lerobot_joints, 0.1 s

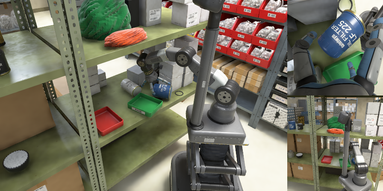R joints -63 53 62 -21 78 -98, 299 365 93, 22 -35 -91, -95 16 -28, 113, tips 0 -63 123, 96 0 108, 0 63 123, -96 0 109. Torso joints 51. Camera -916 351 861, 82 6 -57, 8 -100 0
{"j1.pos": -62.7, "j2.pos": 53.1, "j3.pos": 62.3, "j4.pos": -21.0, "j5.pos": 78.2, "j6.pos": -98.5, "grip.pos": 89, "thumb_x.pos": 0.0, "thumb_y.pos": -63.1, "thumb_z.pos": 123.4, "index_x.pos": 96.2, "index_y.pos": 0.0, "index_z.pos": 108.4, "middle_x.pos": 0.0, "middle_y.pos": 63.0, "middle_z.pos": 123.4, "ring_x.pos": -95.7, "ring_y.pos": 0.0, "ring_z.pos": 108.9, "t1.pos": 50.8}

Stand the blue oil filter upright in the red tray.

{"j1.pos": -61.5, "j2.pos": 59.3, "j3.pos": 53.4, "j4.pos": -20.3, "j5.pos": 85.2, "j6.pos": -99.3, "grip.pos": 90, "thumb_x.pos": 0.0, "thumb_y.pos": -63.7, "thumb_z.pos": 123.2, "index_x.pos": 96.2, "index_y.pos": 0.0, "index_z.pos": 108.3, "middle_x.pos": 0.0, "middle_y.pos": 63.2, "middle_z.pos": 123.4, "ring_x.pos": -95.9, "ring_y.pos": 0.0, "ring_z.pos": 108.6, "t1.pos": 50.8}
